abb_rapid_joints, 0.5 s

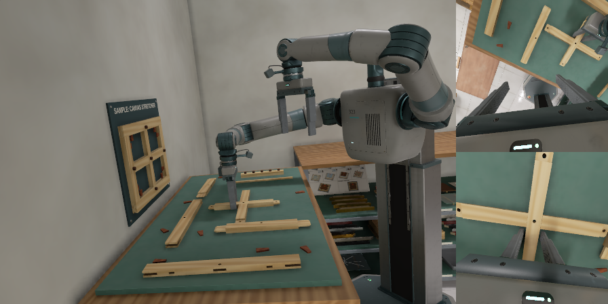R joints 79 39 -80 95 82 -94 -91, 642 -226 871, 0 0 -100, 56 83 0, 46. L joints 119 24 -89 101 -61 97 -101, 519 63 1165, 0 0 -100, 0 -100 0, 128. Torso joints 657. Base. Camera 1216 934 1314, -44 -88 -17, -88 46 -12
T_ROB_R: MoveAbsJ [79.4,38.7,-79.9,95.0,81.9,-94.0,-90.5], vmax, fine, tool0;
T_ROB_R: g_MoveTo 46.0;
T_ROB_L: MoveAbsJ [119.1,24.1,-89.1,101.3,-61.4,96.9,-100.6], vmax, fine, tool0;
T_ROB_L: g_MoveTo 128.0;
Set_torso [657.1];
Set_base [0.0,0.0,0.0];

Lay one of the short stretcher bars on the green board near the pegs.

T_ROB_R: MoveAbsJ [84.8,30.8,-78.4,93.9,86.0,-99.1,-83.4], vmax, fine, tool0;
T_ROB_R: g_MoveTo 52.0;
T_ROB_L: MoveAbsJ [115.5,37.0,-94.2,103.4,-67.6,96.2,-96.1], vmax, fine, tool0;
Set_base [0.1,0.2,0.0];
